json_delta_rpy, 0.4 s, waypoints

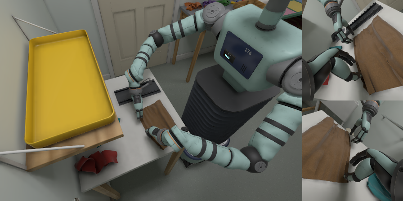R 538 -62 33, -3 2 -100, 32 95 1, 33, tips 13 17 104, 18 62 105, 4 62 105. L 524 93 34, -1 -1 -100, -44 90 -1, 33, tips 13 -17 104, 18 -62 105, 3 -62 105. Base. Camera 673 336 709, -26 -53 -80, -91 40 3

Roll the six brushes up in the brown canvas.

{"right": {"position": {"x": -0.7, "y": -0.3, "z": -4.1}, "rotation": {"roll": -0.9, "pitch": -0.9, "yaw": 12.2}, "thumb": {"thumb_x": 0.2, "thumb_y": 0.0, "thumb_z": 0.0}, "index": {"index_x": 0.0, "index_y": 0.7, "index_z": 0.0}, "middle": {"middle_x": 0.0, "middle_y": 0.1, "middle_z": 0.0}}, "left": {"position": {"x": -1.0, "y": 0.0, "z": -2.2}, "rotation": {"roll": 0.8, "pitch": -1.0, "yaw": -10.6}, "thumb": {"thumb_x": 0.1, "thumb_y": 0.3, "thumb_z": 0.0}, "index": {"index_x": 0.0, "index_y": 0.1, "index_z": 0.0}, "middle": {"middle_x": 0.0, "middle_y": -0.1, "middle_z": 0.0}}}
